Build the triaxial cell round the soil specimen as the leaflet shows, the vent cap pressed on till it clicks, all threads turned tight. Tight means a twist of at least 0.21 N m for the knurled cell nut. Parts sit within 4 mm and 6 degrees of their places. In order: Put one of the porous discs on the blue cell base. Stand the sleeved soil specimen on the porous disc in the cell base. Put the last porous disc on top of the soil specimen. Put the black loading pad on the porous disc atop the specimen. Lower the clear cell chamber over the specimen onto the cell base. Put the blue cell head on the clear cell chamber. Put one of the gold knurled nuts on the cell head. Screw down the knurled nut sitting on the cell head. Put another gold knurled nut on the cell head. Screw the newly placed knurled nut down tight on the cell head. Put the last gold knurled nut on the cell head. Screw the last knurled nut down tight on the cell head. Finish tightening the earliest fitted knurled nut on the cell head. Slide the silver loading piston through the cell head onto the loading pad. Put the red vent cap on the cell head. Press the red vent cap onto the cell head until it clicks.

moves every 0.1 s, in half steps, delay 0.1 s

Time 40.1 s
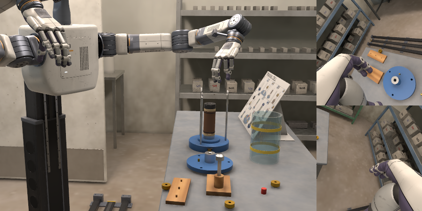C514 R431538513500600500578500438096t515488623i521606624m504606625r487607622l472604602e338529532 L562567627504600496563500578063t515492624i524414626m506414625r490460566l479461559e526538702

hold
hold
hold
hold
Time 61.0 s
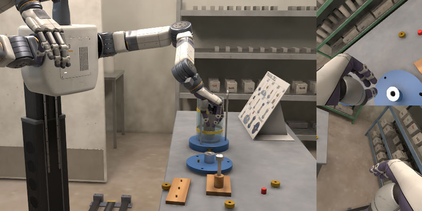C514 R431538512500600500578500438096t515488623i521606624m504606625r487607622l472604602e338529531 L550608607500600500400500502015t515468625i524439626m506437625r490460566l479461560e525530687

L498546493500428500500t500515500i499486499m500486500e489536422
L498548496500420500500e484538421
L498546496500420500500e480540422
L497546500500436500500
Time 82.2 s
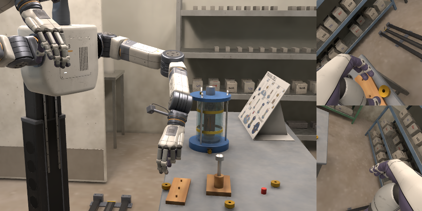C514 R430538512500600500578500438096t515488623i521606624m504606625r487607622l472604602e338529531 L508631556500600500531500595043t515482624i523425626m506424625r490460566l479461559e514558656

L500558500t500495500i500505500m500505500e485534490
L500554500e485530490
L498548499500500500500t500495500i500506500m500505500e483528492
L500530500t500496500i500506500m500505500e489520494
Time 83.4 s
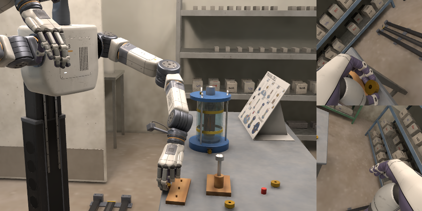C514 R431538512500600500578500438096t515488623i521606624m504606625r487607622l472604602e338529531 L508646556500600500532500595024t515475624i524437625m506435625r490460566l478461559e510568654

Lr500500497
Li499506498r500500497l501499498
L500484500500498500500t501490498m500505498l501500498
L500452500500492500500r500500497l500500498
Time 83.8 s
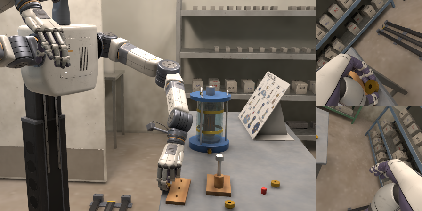C514 R431538512500600500578500438096t515488623i521606624m504606625r487607622l472604602e338529531 L508646556500600500532500595023t515474624i523437625m506435625r490460562l479460556e510568654

L502422501500478500500t501489497r500500497l500500498
L505408507500462500500l500500498e535394518
L507410513500448500500t501486496i499507498m500506498r500499497l500499498e528376513
L519414533500446500500l500499498
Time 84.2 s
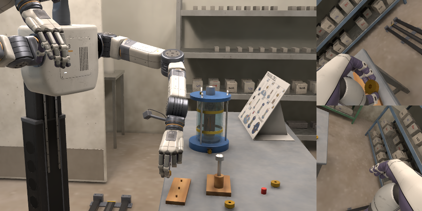C514 R431538512500600500578500438096t515488623i521606624m504606625r487607622l472604602e338529531 L508633557500600500516500599023t515474624i524437625m506436625r490460559l479460553e514557656

L530422555502446501500
L537438568502440501500t501487497r500499499l500499499e528438564
L535452564500430503500e524472560
L536460560499422502500e519486553
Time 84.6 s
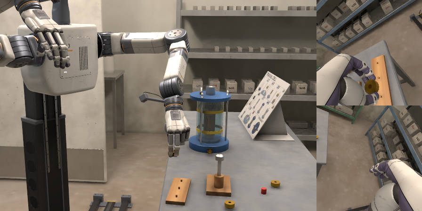C514 R430538512500600500578500438096t515488623i521606624m504606625r487607622l472604602e338529531 L513620565501600500485500599022t515473624i524437625m507436625r490459557l478459551e520537664

L539456560500420500500r499499499e513478544
L542458569500420500500e510476539
L544456576500418500500e509474540
L550456584500418500500e507476539
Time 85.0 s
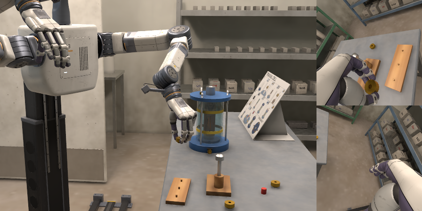C514 R431538512500600500578500438096t515488623i521606624m504606625r487607622l472604602e338529531 L520612577500600500439500579022t515474624i524437625m507436625r490458556l478459551e523534673

L552454588502420501500e506472541
L554454592502418501500e504474537
L553454594502418501500e502474535
L553454594502418501500e501476534
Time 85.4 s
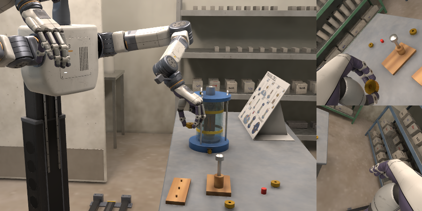C514 R431538512500600500578500438096t515488623i521606624m504606625r487607622l472604602e338529531 L530604594500600499408501538022t515474624i524437625m507436625r490458556l478459551e524529681

L554454595503420503500e501478534
L554456595503420503500e501484534
L554454595503418503500e498474532
L553456594502420501500e496474527
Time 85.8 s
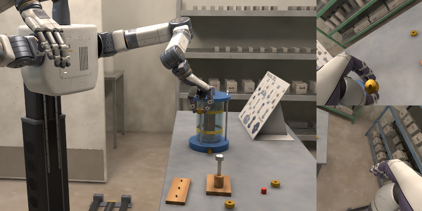C514 R431538512500600500578500438096t515488623i521606624m504606625r487607622l472604602e338529531 L541594613500600499402500481022t515474624i524437625m507436625r490458556l478459551e524525689

L554452592502418501500e496476527
L556454594502418501500e498486532
L554456592502420501500e499490527
L553456591502420501500e495482522
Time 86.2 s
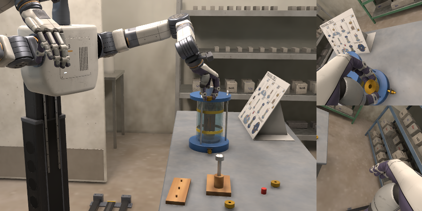C514 R430538512500600500578500438096t515488623i521606624m504606625r487607622l472604602e338529531 L550586629500600499420500439022t515474624i524437625m507436625r490458556l478459551e524521695

L549460586502420501500e492470514
L544462579502420501500e492474507
L542464572502420501500e495488506
L539470567502422501500e498496499
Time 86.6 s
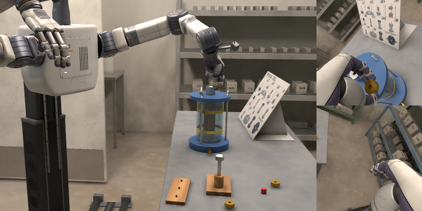C514 R431538512500600500578500438096t515488623i521606624m504606625r487607622l472604602e338529531 L560578647500600500468500405022t515474624i524437625m507436625r490458556l478459551e523516698

L538474564500422500500e498492493
L540476568500432500500e494482498
L542478572501444498500e494482501
L534502560501454498500e500498500
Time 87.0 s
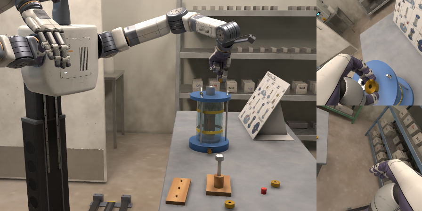C514 R431538512500600500578500438096t515488623i521606624m504606625r487607622l472604602e338529531 L568573660500600500515500401022t515474624i524437625m507436625r490458556l478459551e522515698

L520528536501458498500
L509536515500470500500
hold
hold
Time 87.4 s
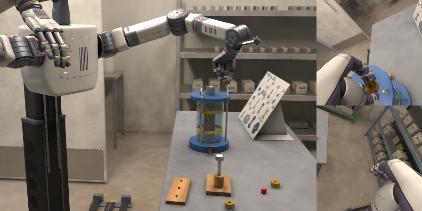C514 R431538512500600500578500438096t515488623i521606624m504606625r487607622l472604602e338529531 L572576666500600500538500407022t515474624i524437625m507436625r490458556l478459551e523517698

hold
hold
hold
L508516496
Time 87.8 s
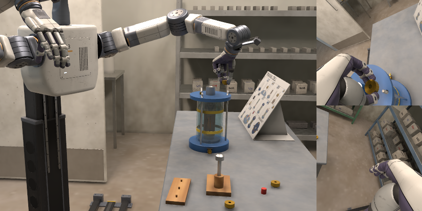C514 R430538512500600500578500438096t515488623i521606624m504606625r487607622l472604602e338529531 L572577666500600500539500408022t515474624i524437625m507436625r490458556l478459551e523517697

L514530496499500502500
L514536496
L510530498499500502500
L503524500
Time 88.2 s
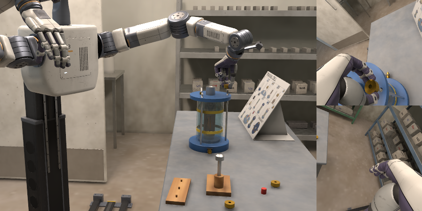C514 R431538512500600500578500438096t515488623i521606624m504606625r487607622l472604602e338529531 L574581666500600499539500408022t515474624i524437625m507436625r490458556l478459551e523520695

L500522500
L500522500
L500522500
hold
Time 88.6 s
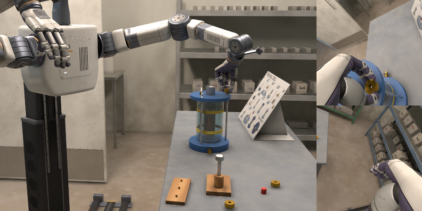C514 R431538512500600500578500438096t515488623i521606624m504606625r487607622l472604602e338529531 L574586665499600499538499408022t515474624i524437625m507436625r490458556l478459551e524522695

hold
hold
L500504500500516500500
L500504500500536500500t501488497i499506499m499505498r500499500e496484517
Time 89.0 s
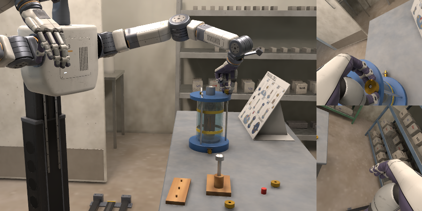C514 R430538512500600500578500438096t515488623i521606624m504606625r487607622l472604602e338529531 L574587665500600499539499408022t515474624i524437625m507436625r490458556l478459551e524523695

L500504500500572500500
L502504501500602500500
L502504501502620501500t500489497
L502504501502626501500e488504601
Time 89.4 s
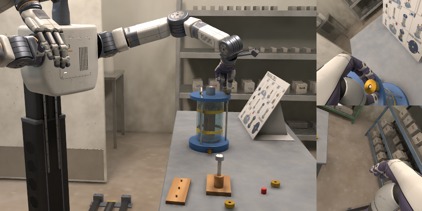C514 R430538512500600500578500438096t515488623i521606624m504606625r487607622l472604602e338529531 L574587665499600499500499400022t516474624i524437626m506436625r490457556l478459551e523519701

L503504500502628501500
L503504500499628502500e479542625
L502504501500628500500
L500504500498628499500
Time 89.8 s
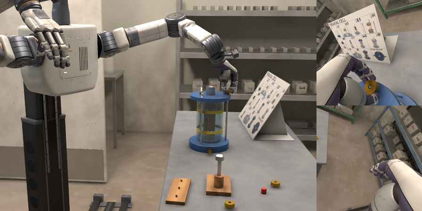C514 R430538512500600500578500438096t515488623i521606624m504606625r487607622l472604602e338529531 L574587665498600501421499439022t516474624i524437626m506436624r490457556l478459551e520521720

L501504498500628500500t499489498i500505498m500503499
L501504498500624500500
L500504500500618500500
L500504500498610499500
